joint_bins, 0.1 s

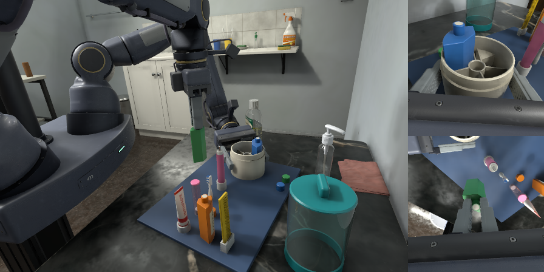R joints 3 59 60 99 118 -80 54, 402 29 176, -1 0 -100, 44 -90 -1, 12. L joints 29 64 9 101 83 49 8, 514 92 43, 42 -87 -26, -90 -44 0, 89. Torso joints 417. Base. Camera 526 -466 365, -20 89 -41, 98 18 -8

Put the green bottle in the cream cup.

116 130 120 107 133 124 153 16 128 128 128 128 128 128 128 188 128 128 128 128
